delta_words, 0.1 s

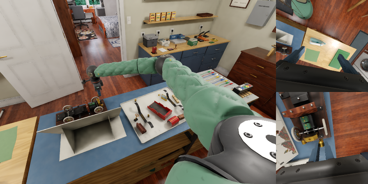R -308 664 726, 1 100 0, -43 1 90, 17. L -763 135 -105, 0 100 0, -83 0 -56, 110. Base. Head -34 41. Camera 789, 0 66 75, 100 -1 0

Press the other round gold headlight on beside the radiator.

R left 3 down 28 away 1 tipaway 1 ccw 1 close 10 L right 1 up 1 B500500500
